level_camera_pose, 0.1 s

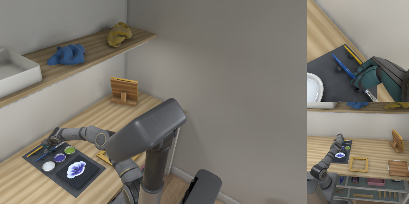R -495 1023 864, 0 100 0, -84 0 54, 6, tips 12 30 104, 18 48 105, 3 48 105. Base. Camera 1049, 6 58 81, 99 -10 0
R376756466500600500416500554006t500500500i500500500m500500500 B500500500

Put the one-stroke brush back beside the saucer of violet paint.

R376755466500600500416500554000t502513495i500495498m501494497
